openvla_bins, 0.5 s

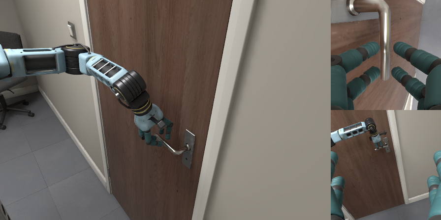R -560 80 233, 87 -15 47, 44 66 -61, 112, tips 19 -66 131, 19 66 131, -19 66 131, -19 -66 131. L -16 89 727, 35 68 64, -74 62 -26, 16, tips 19 16 130, 19 -15 129, -19 -15 129, -19 15 129. Camera 1514, 4 -84 -54

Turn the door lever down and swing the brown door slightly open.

128 128 128 128 128 128 255 128 128 128 128 128 128 128 128 128 128 128 128 130 134 136 129 127 127 50 128 129 129 128 125 130 128 125 130 128 131 130
